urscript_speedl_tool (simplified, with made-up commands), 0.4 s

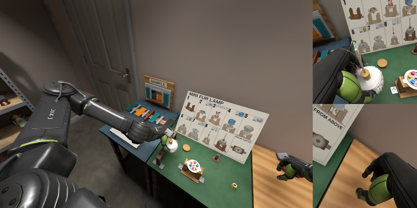R 535 526 196, 0 100 0, 62 0 78, 15, tips 15 26 124, 15 68 126, 7 44 74, -10 40 66, -21 39 60. L 66 481 310, 38 91 -15, -39 1 -92, 32, tips 15 -13 124, 15 -77 125, 6 -44 64, -10 -42 57, -21 -41 52. Base. Camera 634, 0 61 79, 100 0 0

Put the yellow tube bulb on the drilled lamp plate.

right: speedl(in_tool([0.155, -0.157, 0.023, -0.01, 0.01, -0.34]), a=5)
right: rq_move(216)
right: set_thumb([0.000, 0.000, 0.000])
right: set_index([0.000, 0.000, 0.000])
right: set_middle([0.000, 0.000, 0.000])
right: set_ring([0.000, 0.000, 0.000])
right: set_little([0.000, 0.000, 0.000])
left: speedl(in_tool([0.000, 0.000, 0.000, 0.00, 0.00, 0.00]), a=5)
left: rq_move(210)
left: set_thumb([0.000, 0.000, 0.000])
left: set_index([0.000, 0.000, 0.000])
left: set_middle([0.000, 0.000, 0.000])
left: set_ring([0.000, 0.000, 0.000])
left: set_little([0.000, 0.000, 0.000])
set_base([0.000, 0.000, 0.000])
